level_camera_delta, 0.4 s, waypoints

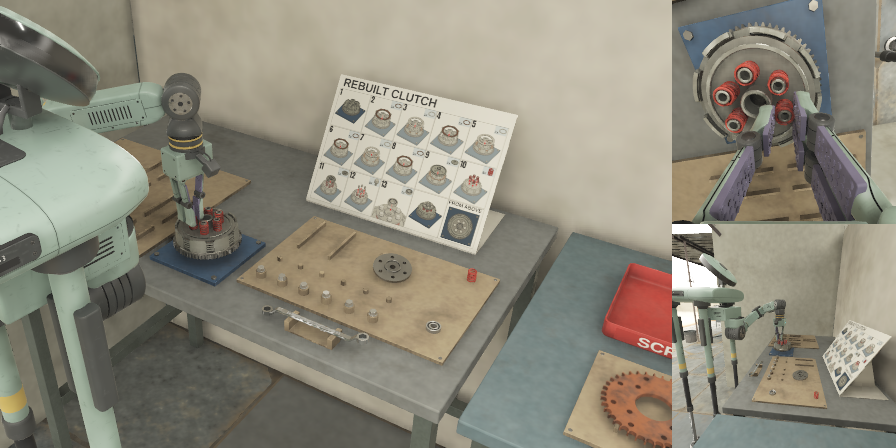R -264 758 1239, 0 100 0, -68 0 -74, 16. Base. Camera 856, 1 53 85, 100 -3 0

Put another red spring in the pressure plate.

R500500500500499500515 B500500500
